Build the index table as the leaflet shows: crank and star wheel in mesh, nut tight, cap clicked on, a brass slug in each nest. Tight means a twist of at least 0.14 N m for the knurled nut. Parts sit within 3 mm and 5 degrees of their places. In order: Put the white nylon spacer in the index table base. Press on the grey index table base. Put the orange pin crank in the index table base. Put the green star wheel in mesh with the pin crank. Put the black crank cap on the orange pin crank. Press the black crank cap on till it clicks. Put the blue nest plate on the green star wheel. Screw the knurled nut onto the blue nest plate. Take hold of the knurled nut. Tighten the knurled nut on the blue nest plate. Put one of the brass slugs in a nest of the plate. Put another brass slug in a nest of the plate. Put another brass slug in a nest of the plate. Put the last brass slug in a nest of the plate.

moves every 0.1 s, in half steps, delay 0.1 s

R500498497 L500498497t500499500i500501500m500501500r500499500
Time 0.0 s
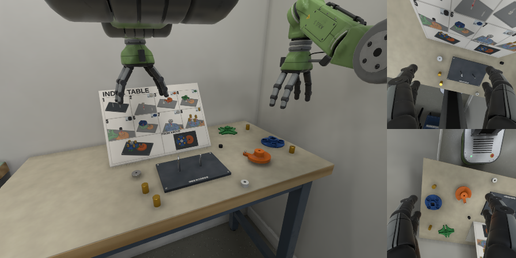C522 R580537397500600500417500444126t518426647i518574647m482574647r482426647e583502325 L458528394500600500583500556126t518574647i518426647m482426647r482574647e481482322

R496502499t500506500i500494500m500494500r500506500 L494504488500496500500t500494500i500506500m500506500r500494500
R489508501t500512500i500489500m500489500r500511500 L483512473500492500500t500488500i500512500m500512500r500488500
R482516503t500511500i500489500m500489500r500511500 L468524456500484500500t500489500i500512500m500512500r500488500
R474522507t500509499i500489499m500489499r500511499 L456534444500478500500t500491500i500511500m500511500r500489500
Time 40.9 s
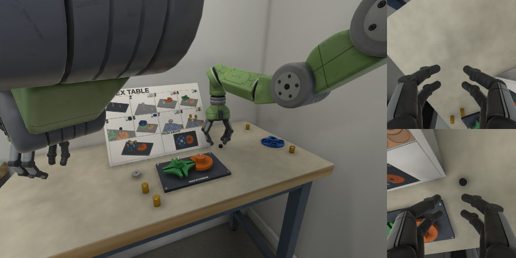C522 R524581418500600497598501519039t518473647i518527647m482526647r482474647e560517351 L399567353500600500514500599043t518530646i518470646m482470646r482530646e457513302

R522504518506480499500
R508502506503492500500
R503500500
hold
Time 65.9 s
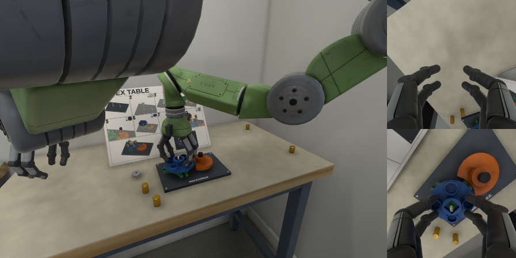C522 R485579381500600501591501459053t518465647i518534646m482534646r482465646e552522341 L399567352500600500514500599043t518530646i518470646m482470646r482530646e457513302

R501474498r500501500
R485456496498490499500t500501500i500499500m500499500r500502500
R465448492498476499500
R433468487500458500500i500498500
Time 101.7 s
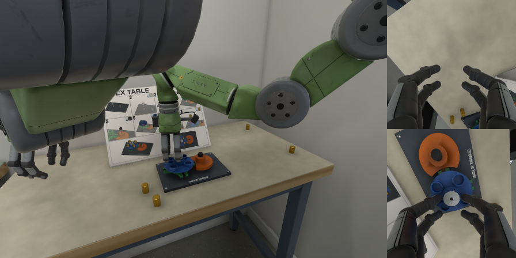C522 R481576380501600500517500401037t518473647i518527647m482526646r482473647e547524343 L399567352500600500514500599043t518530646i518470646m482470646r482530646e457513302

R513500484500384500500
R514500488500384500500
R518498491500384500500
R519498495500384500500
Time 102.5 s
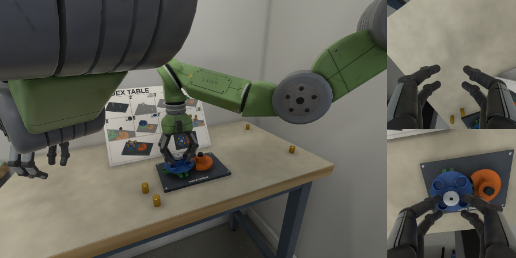C522 R487576377500600500594500535037t518473647i518527647m482526646r482473647e554521339 L399567352500600500514500599043t518530646i518470646m482470646r482530646e457513302

R514498511500386500500
R511498512500400500500
R507500511500420500500
R505500507500454500500
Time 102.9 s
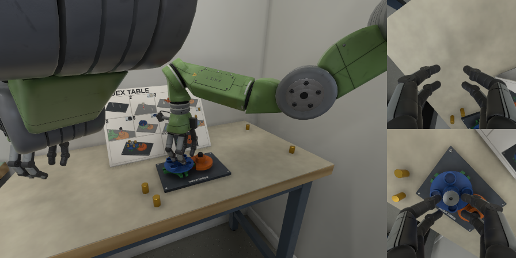C522 R489576379500600500538500593037t518473647i518527647m482526646r482473647e555518339 L399567352500600500514500599043t518530646i518470646m482470646r482530646e457513302

hold
hold
R501498498
hold
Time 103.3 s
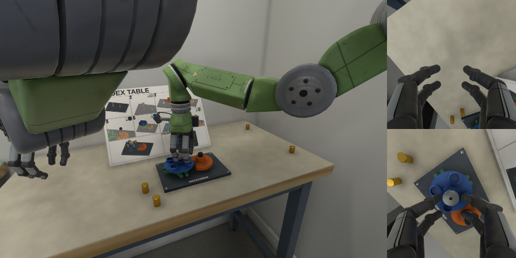C522 R490576380500600500518500598037t518473647i518527647m482526646r482473647e555518339 L399567353500600500514500599043t518530646i518470646m482470646r482530646e457513302

hold
Rt500506500i500494500m500496501r500506500
Rt500511500i500489500m500490501r500511500
R503498500500502500500t500504499i500494498m500495499r500506498
R503498497500506500500t500510496i500484494m500485494r500515494
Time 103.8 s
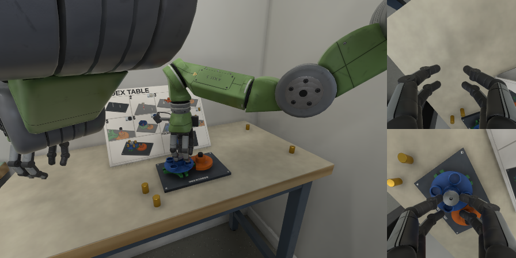C522 R490576380500600500519500598028t518478647i518522647m482521647r482480647e555518339 L399567352500600500514500599043t518530646i518470646m482470646r482530646e457513302

R501500496500530500500t500519491i500472487m500475488r500524488
R499498492500560500500t500524489i500466483m500471485r500529485
R496496489502584501500m500480490r500520490
R493498487502600501500t500526489i500466483m500483492r500517492
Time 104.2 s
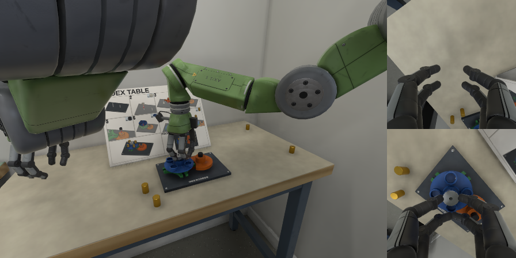C522 R489576379500600500548500588025t518479646i518520646m482506640r482495640e555519339 L399567353500600500514500599043t518530646i518470646m482470646r482530646e457513302

R489498488500608500500
R486498492500610500500
R487498494500608500500
R486498499502608501500
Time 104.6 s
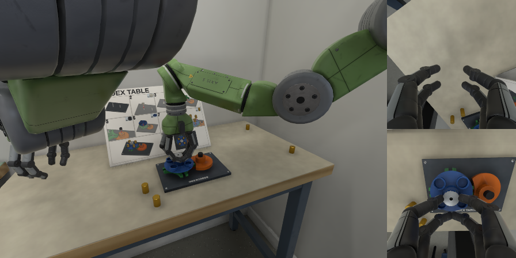C522 R486576376501600500597499526025t518480646i518520646m482506641r482495641e554521339 L399567352500600500514500599043t518530646i518470646m482470646r482530646e457513302

R486498502502608501500
R488498506500608500500
R488498508500608500500
R491498511500608500500
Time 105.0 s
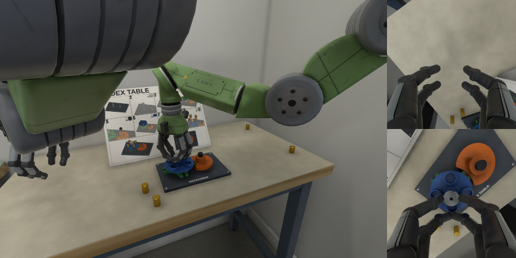C522 R483576377500600500585500447025t518480646i518520646m482506641r482495641e551522340 L399567352500600500514500599043t518530646i518470646m482470646r482530646e457513302

R494498513500608500500
R496498515502610501500
R500498516502610501500
R502498517500610500500
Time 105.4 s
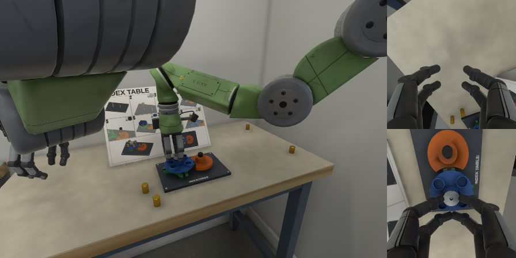C522 R481576380500600500519500402025t518480646i518520646m482506641r482495641e548523342 L399567352500600500514500599043t518530646i518470646m482470646r482530646e457513302

R507498516500608500500
R510498516500608500500
R513498513500608500500
R514496511500608500500
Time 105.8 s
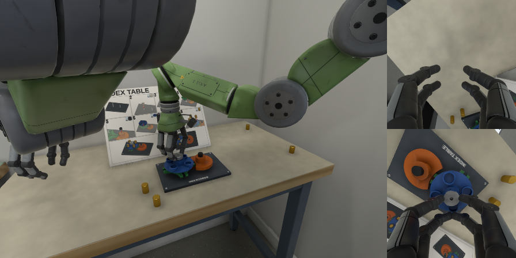C522 R481576383500600500441500419024t518480646i518521646m482506641r482495641e547524344 L399567352500600500514500599043t518530646i518470646m482470646r482530646e457513302

R517498508500608500500
R519498505500606500500i499464482m500483490r500517490
R516496503500594500500
R514498501500574500500
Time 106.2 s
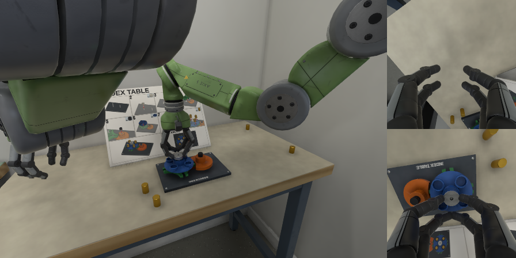C522 R485576385500600500401500485025t518480646i518521646m482506641r482495641e549526344 L399567353500600500514500599043t518530646i518470646m482470646r482530646e457513302

R510498500500542500500
hold
hold
hold
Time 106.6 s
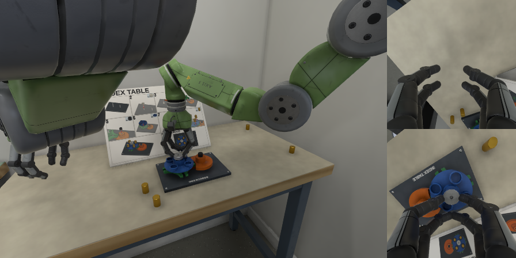C522 R486576386500600500401500511024t517481646i518521646m482506641r482495641e550527344 L399567353500600500514500599043t518530646i518470646m482470646r482530646e457513302

R505498494500514500500
R505498494500528500500t501523489i499463481
R506498492498532499500i499464481
R506498492498530499500i499464481
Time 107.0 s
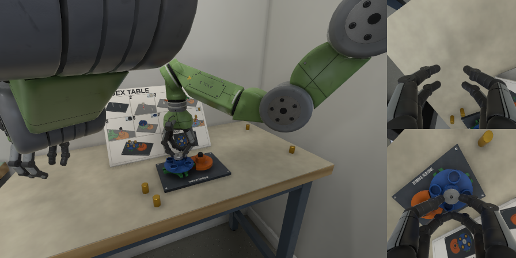C522 R486576386500600501403500525024t517481646i518520646m482506641r482495641e550527343 L399567353500600500514500599043t518530646i518470646m482470646r482530646e457513302

R503498493500518500500i499464481
Ri498464481
Ri498464481
R500498490497500500500i498464481
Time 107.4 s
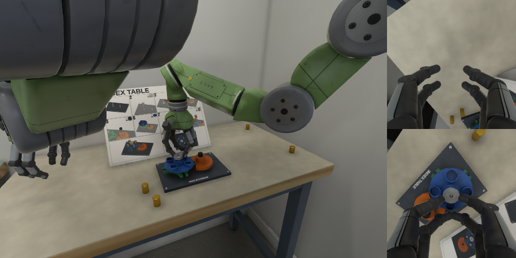C522 R487576386500600501406500535023t517481646i518520646m482506641r482495641e551527343 L399567353500600500514500599043t518530646i518470646m482470646r482530646e457513302

Rt501518493i499472488m500487493r500513493
Rt500506498i499490497m500495498r500505498
Rt500499500i500501500m500501500r500499500
Rm500501500r500499500
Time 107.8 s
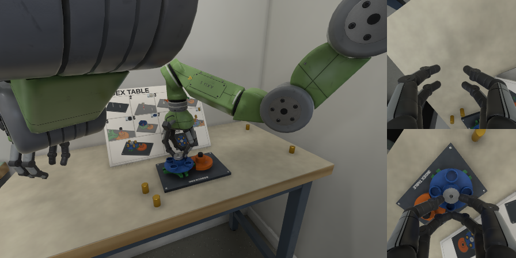C522 R487576386500600501406500535025t516480646i518521647m482506642r482495641e551527343 L399567353500600500514500599043t518530646i518470646m482470646r482530646e457513302

Rt501499500i500501500m500501500r500498500
Rt500498500i500501500m500502500r500498500
Rt500494499i500504499m500508501r500492501
Rt501492500i500506499m500515503r500485503
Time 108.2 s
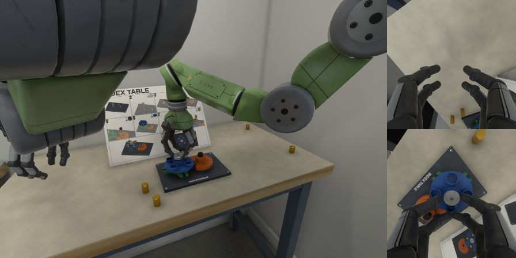C522 R487576385500600500406500535031t517477646i518524647m482508642r482492641e550527343 L399567352500600500514500599043t518530646i518470646m482470646r482530646e457513302

Rt501495500i500505500m500516504r500484504
Rt501499501i500502501m500512504r500487504
Rm500507502r500492502
Ri500499500m500504501
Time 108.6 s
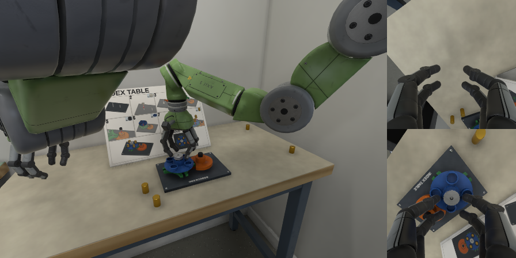C522 R487576385500600500406500535041t518472646i518529647m482525646r482476646e550527343 L399567353500600500514500599043t518530646i518470646m482470646r482530646e457513302

R503496500
R503484500
R511472506r500499501
R542474524500498500500
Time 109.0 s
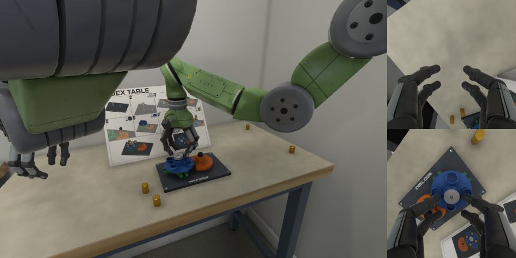C522 R487573385500600500406500535040t518472647i518528647m482527647r482473646e550527343 L399567352500600500514500599043t518530646i518470646m482470646r482530646e457513302

R577484544500496500500
R597494558500496500500
R608502564500494500500
R609506565501494498500
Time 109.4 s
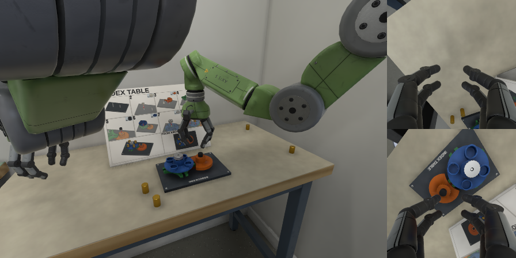C522 R503571395499600500405499532040t518472647i518528647m482527647r482472647e556527343 L399567352500600500514500599043t518530646i518470646m482470646r482530646e457513302

R609508565500494497500
R607508565500494497500
R608508564501494498500
R609508562501494498500
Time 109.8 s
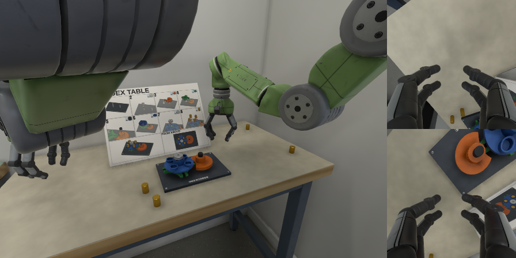C522 R527572410499600499404499528040t518472647i518528647m482527647r482472647e563527344 L399567353500600500514500599043t518530646i518470646m482470646r482530646e457513302

R610508561501494498500
R615508552501494498500
R620508535503494497500
R624510515503494497500
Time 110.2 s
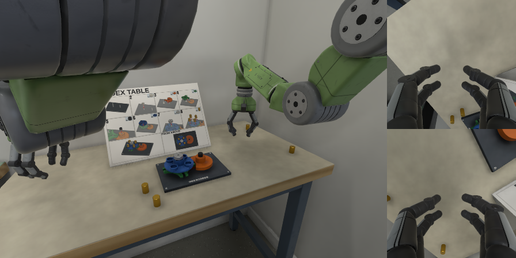C522 R551574422499600499403499523040t518472647i518528647m482527647r482472647e567527348 L399567353500600500514500599043t518530646i518470646m482470646r482530646e457513302

R625512495
R623510481501496498500
R622512473500494497500
R615512469500494497500
